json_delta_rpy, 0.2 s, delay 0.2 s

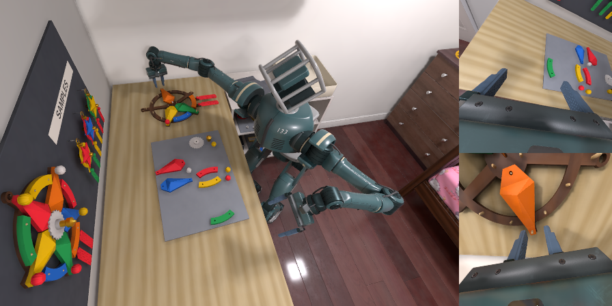R 232 -778 76, 0 -1 -100, 97 -24 0, 34. L 413 294 213, 63 -45 -64, -49 -86 12, 110. Base. Camera 807 395 1077, -43 -40 -81, -73 68 5

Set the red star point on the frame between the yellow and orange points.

{"right": {"position": {"x": 29.6, "y": 39.7, "z": -0.5}, "rotation": {"roll": 0.0, "pitch": -0.5, "yaw": -7.3}}}
